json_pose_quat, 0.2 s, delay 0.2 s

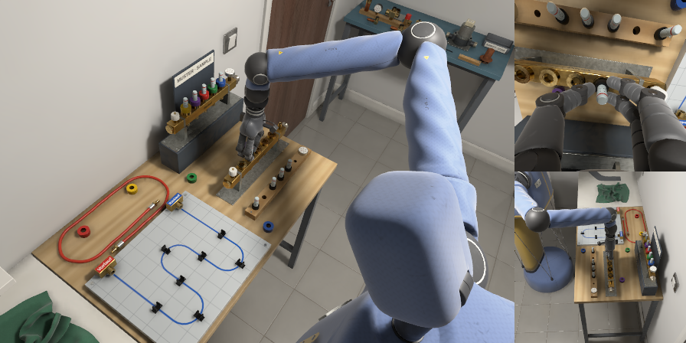R 759 -396 132, 0 0 -100, -32 95 0, 17, tips 0 -20 178, 15 20 178, -15 18 179. Camera 85 301 1118, 45 -49 -75, -67 -74 9
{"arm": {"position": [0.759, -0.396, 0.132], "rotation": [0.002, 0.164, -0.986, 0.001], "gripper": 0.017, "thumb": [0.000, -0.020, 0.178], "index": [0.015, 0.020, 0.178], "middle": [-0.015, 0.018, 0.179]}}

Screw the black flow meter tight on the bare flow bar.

{"arm": {"position": [0.758, -0.397, 0.132], "rotation": [0.003, -0.049, -0.999, 0.002], "gripper": 0.001, "thumb": [0.000, 0.013, 0.159], "index": [0.015, -0.006, 0.167], "middle": [-0.015, -0.008, 0.167]}}
